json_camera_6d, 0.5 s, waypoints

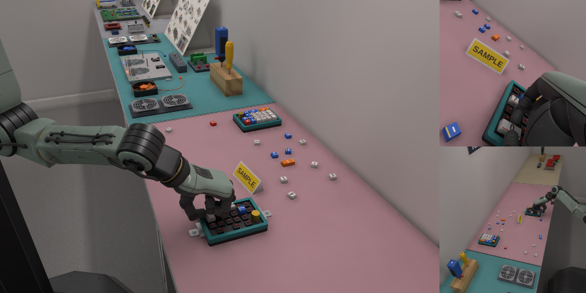R -20 157 822, 4 83 55, 95 -20 24, 4, tips 22 39 129, 24 70 131, 8 54 75, -13 51 67. Base. Camera 603, 0 -84 -54
{"arm": {"position": [-0.020, 0.157, 0.822], "rotation": [-0.314, -0.514, 0.799, 0.949, -0.203, 0.242], "gripper": 0.004, "thumb": [0.022, 0.039, 0.129], "index": [0.024, 0.070, 0.131], "middle": [0.008, 0.054, 0.075], "ring": [-0.013, 0.051, 0.067]}, "base": [0.000, 0.000, 0.000]}

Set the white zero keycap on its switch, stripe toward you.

{"arm": {"position": [-0.020, 0.154, 0.820], "rotation": [-0.314, -0.519, 0.795, 0.948, -0.211, 0.236], "gripper": 0.011, "thumb": [0.022, 0.033, 0.129], "index": [0.023, 0.076, 0.131], "middle": [0.008, 0.054, 0.076], "ring": [-0.013, 0.051, 0.068]}, "base": [0.000, 0.000, 0.000]}
